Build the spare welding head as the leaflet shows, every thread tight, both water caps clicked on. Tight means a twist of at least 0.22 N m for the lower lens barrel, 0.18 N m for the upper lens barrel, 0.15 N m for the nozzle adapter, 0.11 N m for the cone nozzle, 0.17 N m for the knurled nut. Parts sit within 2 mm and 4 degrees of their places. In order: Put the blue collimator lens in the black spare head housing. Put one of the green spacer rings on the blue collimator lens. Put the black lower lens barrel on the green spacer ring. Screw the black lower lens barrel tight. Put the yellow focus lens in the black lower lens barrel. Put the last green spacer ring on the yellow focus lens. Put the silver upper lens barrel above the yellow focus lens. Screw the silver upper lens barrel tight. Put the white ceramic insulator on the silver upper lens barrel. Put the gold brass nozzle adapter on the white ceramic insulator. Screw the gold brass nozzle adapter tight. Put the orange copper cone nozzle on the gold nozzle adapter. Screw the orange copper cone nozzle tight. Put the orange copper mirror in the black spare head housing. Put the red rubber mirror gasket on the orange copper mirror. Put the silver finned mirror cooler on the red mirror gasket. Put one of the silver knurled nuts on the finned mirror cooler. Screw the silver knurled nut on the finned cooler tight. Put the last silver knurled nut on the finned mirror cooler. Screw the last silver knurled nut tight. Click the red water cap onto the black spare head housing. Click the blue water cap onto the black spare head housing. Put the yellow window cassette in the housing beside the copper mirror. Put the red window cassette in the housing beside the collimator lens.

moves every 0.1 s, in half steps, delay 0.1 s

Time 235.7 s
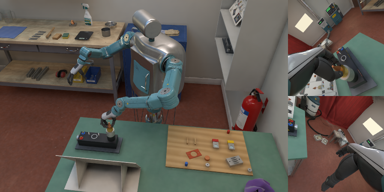C540 R368762608500600500417500444096t515488623i521606624m504606625e414746682 L435776506501600500600499493016t516469624i524439626m505438625e521698479

L498500499500554500500e494510501
L498500499500556500500
L498500499500556500500
L498500499500560500500t499485496m501506498
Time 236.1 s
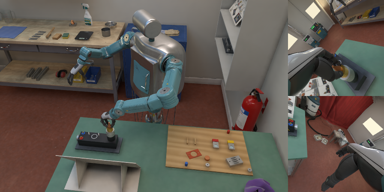C540 R368762608500600500417500444096t515488623i521606624m504606625e414746682 L435776506500600500589499455016t516469624i524439626m505438625e520700480

L498500499500578500500
L498500499500596500500
L500500500501606498500e417528532
L500500500501610498500
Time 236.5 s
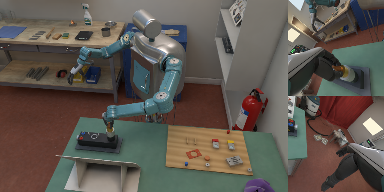C540 R368762608500600500417500444096t515488623i521606624m504606625e414746682 L435776506500600500552500415016t516469624i524439626m506438625e513708482

L499500502500612500500
L499500502498612499500e394506565
L499500502498612499500
L499500502498608499500
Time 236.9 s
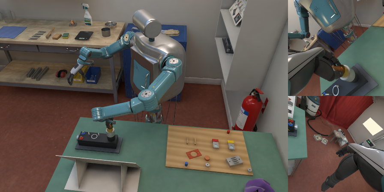C540 R368762608500600500417500444096t515488623i521606624m504606625e414746681 L435776506499600501475500403016t516469624i524439626m506438625e493711492

L499500502498572499500
hold
L500500500497506498500
hold
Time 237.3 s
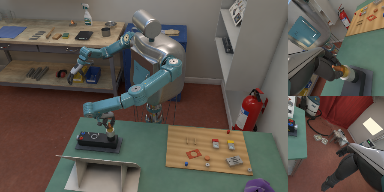C540 R368762608500600500417500444096t515488623i521606624m504606625e414746681 L435776506499600501430500428016t516469624i524439626m506438625e482712502

hold
L499500502500496500500t498488496i498508498m500505498
L499500502500492500500t499495499i499503499m500502499
L499500502500488500500t500501500i500499500m500499500
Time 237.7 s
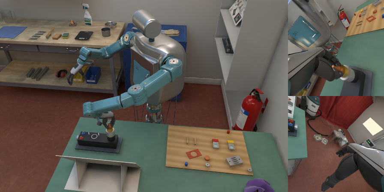C540 R368762608500600500417500444096t515488623i521606624m504606625e414746682 L435776506500600500430500428016t516469624i524439626m506438625e482712502

L499500502500478500500m500499500e514494488
L499500502500448500500t500502500i500498500m500498500
L500500500500420500500t500502500i500498500m500498500
L504502498500402500500t500504500i499495500m500495500e582496434
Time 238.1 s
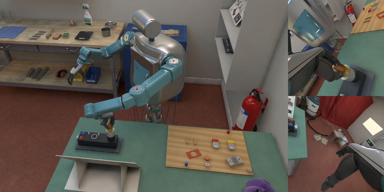C540 R368762608500600500417500444096t515488623i521606624m504606625e414746682 L435776506500600500447500415020t516471625i525436626m507436625e485711498

L504500498500392500500t500504499i499495499m500497500
L503498500500388500500t500502500i499497499
L500498500502390501500e600484453
L500500500502394501500t500499500
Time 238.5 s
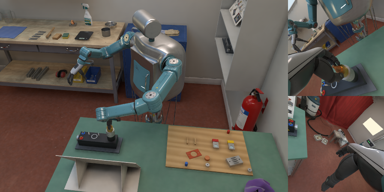C540 R368762608500600500417500444096t515488623i521606624m504606625e414746682 L435776506501600499520499402028t515475624i524432625m507433625e504710485

L501500498502398501500e570460476
L500498500502412501500
L502498501500432503500
L502500501499442502500
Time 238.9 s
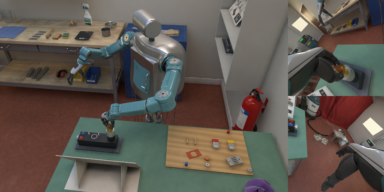C540 R368762608500600500417500444096t515488623i521606624m504606625e414746682 L435776506501600500580499440028t515475624i524432625m507433625e518703480

L502500501500444500500e504466501
Re500502500 L500500503503444500500e510498497
L502500501502442501500
L498500499500438500500
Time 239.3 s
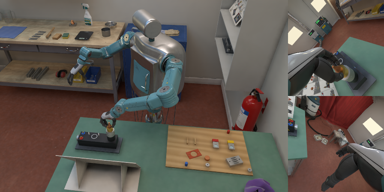C540 R368762608500600500417500444096t515488623i521606624m504606625e414746682 L435776506501600500597499477027t515474624i524432625m507433625e521697480

L498498499500432500500
L498500499500414500500
L498500499499396502500
L497500500499390502500e427524522
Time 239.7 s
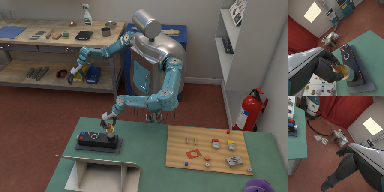C540 R368762608500600500417500444096t515488623i521606624m504606625e414746681 L436776506501600501596499529027t515474624i524432625m507433625e519703480

L497500500497390500500
L497500500498388499500
L500500503498402499500e421520540
L502500501498444499500
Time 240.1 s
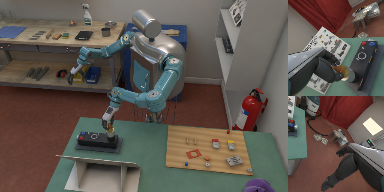C540 R368762608500600500417500444096t515488623i521606624m504606625e414746681 L435776506500600501545500589027t515474624i524432625m507433625e503709486

L502500501498480499500
hold
hold
L498500499501504498500t500496500i500503500m500504500
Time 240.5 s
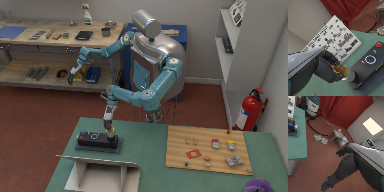C540 R368762608500600500417500444096t515488623i521606624m504606625e414746681 L435775506500600500521500598027t515474624i524432625m507433625e497710489

L498500499501508498500t500495500i500505500m500505500
L501500498500514500500m500505500
L501500498500524500500t500496500i500505500m500505500
L500500500500552500500t499501500i500505500m500500499
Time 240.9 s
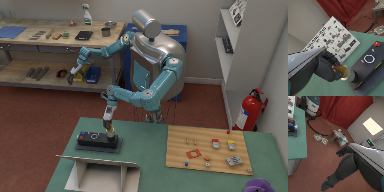C540 R368762608500600500417500444096t515488623i521606624m504606625e414746681 L435776506500600500526500596020t516471624i524436625m507436626e499709488

L500500500500580500500t499501500i500505500e563478468
L501502498500598500500i500503500
L503500500500606500500t500488497i499504498m500506498
L502500501503606500500t502477493i498508497m499511497e573480478
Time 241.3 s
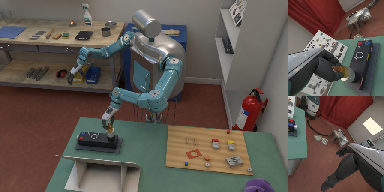C540 R368762608500600500417500444096t515488623i521606624m504606625e414746682 L435776506501600500571500571021t516473625i524439626m507436625e510706483

L502500501503604500500t503472490i498512495m499514495
L502500501502588501500i498513495e528462494
L500500500502568501500
L500500500503558500500t501476491
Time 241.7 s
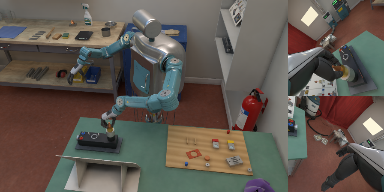C540 R368762608500600500417500444096t515488623i521606624m504606625e414747681 L435776506501600499600499506015t517469624i524439625m506439625e521700479

L500500500500554500500
L500500500500554500500e494510501
L498500499500556500500
L500498500500556500500t501478492i498511496m500511495
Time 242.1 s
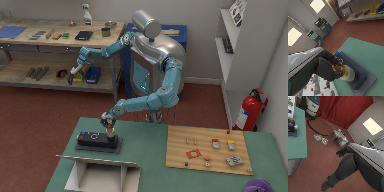C540 R368762608500600500417500444096t515488623i521606624m504606625e414747681 L435776506501600499594499465015t516469624i524439625m506439625e520698480

L500500500500560500500t501475491i498512496m500512495
L500500500500576500500
L500500500500592500500
L500500500500602500500m499513494e422528528
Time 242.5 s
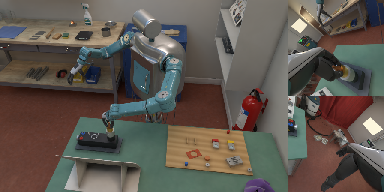C540 R368762608500600500417500444096t515488623i521606624m504606625e414746681 L435776506501600499568499427015t517469624i525439625m507439625e517706481

L500500500500608500500
L500500500500610500500
L500500500500608500500e399504561
L500500500498594499500
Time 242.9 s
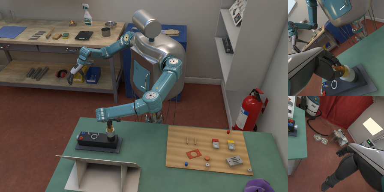C540 R368762608500600500417500444096t515488623i521606624m504606625e414746681 L435776506500600501498501400015t517469624i525439625m506439625e499712488

L500498500496578499500
L500498500497566500500
L500498500498556499500
L501498498498536499500
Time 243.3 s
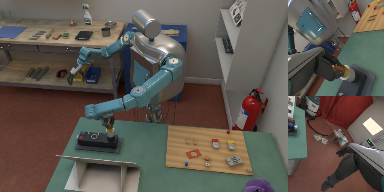C540 R368762608500600500417500444096t515488623i521606624m504606625e414746681 L435776506500600501442501419015t519469624i525439625m506440625e484712499

Lt496476491i497513495
hold
hold
L500500500497528500500t494476491m500511495
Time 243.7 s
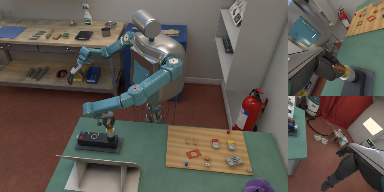C540 R368762608500600500417500444096t515488623i521606624m504606625e414746682 L435776506500600501430501429014t521469624i524439625m506440625e481712502

L500500500497552500500
L500498500500540500500
L501498498500516500500t493476491
Le497492500
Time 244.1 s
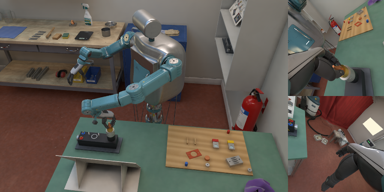C540 R368762608500600500417500444096t515488623i521606624m504606625e414746681 L435776506500600500415500447014t521469624i524439625m506440625e479712505

Lt492476491
hold
L498500499500504500500
L500500500500524500500t491476491i498512496
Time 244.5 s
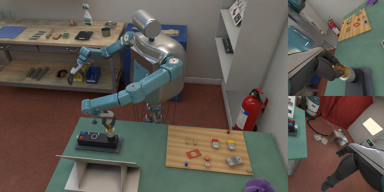C540 R368762608500600500417500444096t515488623i521606624m504606625e414746682 L435776506500600500414500448014t521469624i524439625m506440625e478711505

L500500500500544500500
L500500500500536500500
Lt489476490
hold
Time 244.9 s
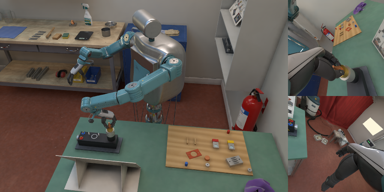C540 R368762608500600500417500444096t515488623i521606624m504606625e414746681 L435776506500600500406500467014t522469624i523439625m506440625e477710507

hold
L500500500500494500500t495488497i499506498m500506498
L500500500500488500500t501500500i499500500m500501500
L500500500500484500500t500501500i500499500m500499500
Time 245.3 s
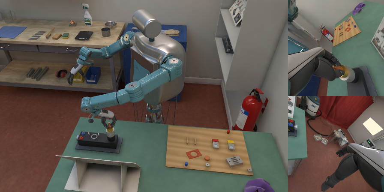C540 R368762608500600500417500444096t515488623i521606624m504606625e414746682 L436776506500600500406500466014t521469624i524439625m506440625e477711507

L500500500498486499500t500501500i500498500m500498500
L498500499498490499500t499502500i500498500m500498500
Lt499502500i500497500m500497500
L500500500t497506500i500495500m500493500
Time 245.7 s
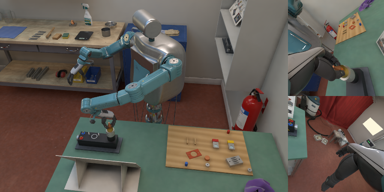C540 R368762608500600500417500444096t515488623i521606624m504606625e414746682 L435776506501600500410501457019t522471625i523436626m506438625e477711507

Lt495504500m500493500
Lm500496500
L500498500t496500500
L500478500t498504500i500495500m500496500
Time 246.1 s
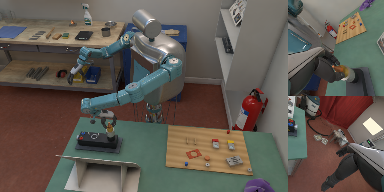C540 R368762608500600500417500444096t515488623i521606624m504606625e414746682 L435776506501600500410501456029t518475625i523432626m506431625e477711507

L501452498e510466487
L519448492500492500500t499504500
L543464480500482500500
L569486470502472501500
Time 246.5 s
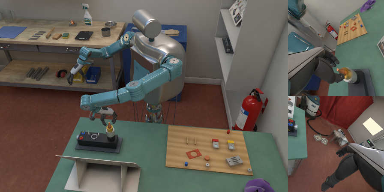C540 R368762608500600500417500444096t515488623i521606624m504606625e414746682 L437768506501600500411500454037t516479625i523427626m506427625e480706503

L583504465502466501500
L591514467501462498500e603498433
L593520471501462498500e607496444
L595522475500462500500
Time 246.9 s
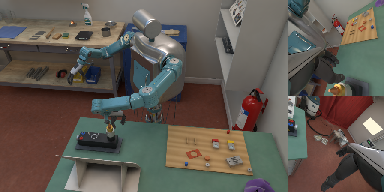C540 R368762608500600500417500444096t515488623i521606624m504606625e414746682 L453768499500600500424500435038t515480625i523427626m506427625e499704488

L597524477501462498500
L600526479501460498500
L602528480501462498500
L602530480500462500500
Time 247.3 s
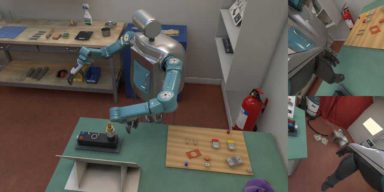C540 R368762608500600500417500444096t515488623i521606624m504606625e415746682 L474773494500600499446500416038t515480625i523427626m506427625e524705479

L599530481500462500500
L592530480500462500500
L585528482501464498500
L556518490501474498500
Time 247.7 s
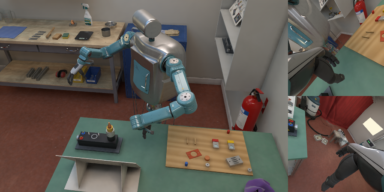C540 R368762608500600500417500444096t515488623i521606624m504606625e415746682 L495779490500600499471499404038t515480625i523427626m506427625e548707479

L521508496
L501502498
hold
hold
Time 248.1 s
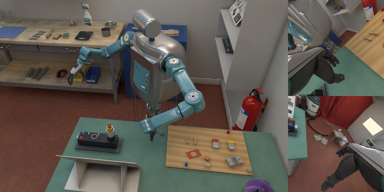C540 R368762608500600500417500444096t515488623i521606624m504606625e414746682 L502782488501600500483500401038t515480625i523427626m506427625e556707481

hold
Le502512501
Le508520503
Le509522505
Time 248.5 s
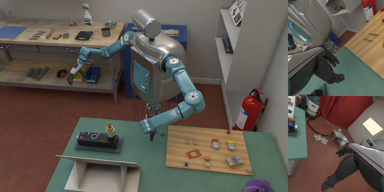C540 R368762608500600500417500444096t515488623i521606624m504606625e414746682 L502782488501600500482500402038t515480625i523427626m506427625e556708481

Le505520504
Le506520505
Le506522505
Le506522505
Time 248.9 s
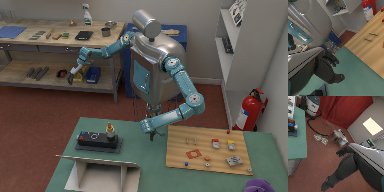C540 R368762608500600500417500444096t515488623i521606624m504606625e414746681 L502782488501600500482500402038t515480625i523427626m506427625e557712482

Le504524505
Le505524506
Le507524508
Le504528508
